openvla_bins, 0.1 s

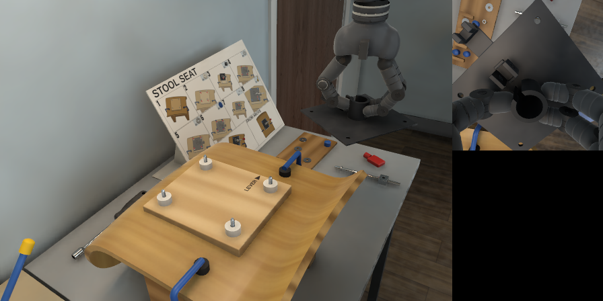R 261 -80 771, 7 84 54, 92 15 -35, 25, tips 0 -25 158, 15 24 161, -15 21 160. Base. Camera 625, -7 -84 -54

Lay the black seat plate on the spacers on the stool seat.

115 127 114 129 140 135 18 128 128 128 128 128 128 128 128 128 128 128 128
